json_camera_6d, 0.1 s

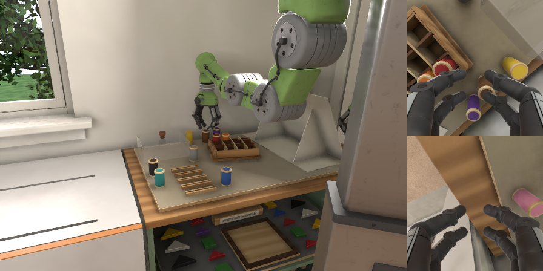R 629 -19 1240, -14 80 58, -99 -14 -4, 24, tips 18 -20 147, 18 20 147, -18 20 147, -18 -20 147. L 12 -40 1211, 0 94 34, -87 -17 46, 24, tips 18 20 146, 18 -20 146, -18 -20 146, -18 20 146. Base. Camera 494, 1 -94 -35
{"right": {"position": [0.629, -0.019, 1.240], "rotation": [-0.045, 0.583, -0.811, -0.990, -0.138, -0.044], "gripper": 0.024, "thumb": [0.018, -0.020, 0.147], "index": [0.018, 0.020, 0.147], "middle": [-0.018, 0.020, 0.147], "ring": [-0.018, -0.020, 0.147]}, "left": {"position": [0.012, -0.040, 1.211], "rotation": [-0.493, 0.292, -0.820, -0.870, -0.169, 0.463], "gripper": 0.024, "thumb": [0.018, 0.020, 0.146], "index": [0.018, -0.020, 0.146], "middle": [-0.018, -0.020, 0.146], "ring": [-0.018, 0.020, 0.146]}, "base": [0.000, 0.000, 0.000]}

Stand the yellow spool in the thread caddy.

{"right": {"position": [0.629, -0.019, 1.240], "rotation": [-0.046, 0.583, -0.811, -0.989, -0.139, -0.044], "gripper": 0.023, "thumb": [0.018, -0.020, 0.146], "index": [0.018, 0.020, 0.147], "middle": [-0.018, 0.020, 0.147], "ring": [-0.018, -0.020, 0.147]}, "left": {"position": [-0.007, -0.044, 1.217], "rotation": [-0.627, 0.265, -0.732, -0.779, -0.218, 0.588], "gripper": 0.024, "thumb": [0.019, 0.020, 0.146], "index": [0.018, -0.020, 0.146], "middle": [-0.018, -0.020, 0.147], "ring": [-0.018, 0.020, 0.146]}, "base": [0.000, 0.000, 0.000]}
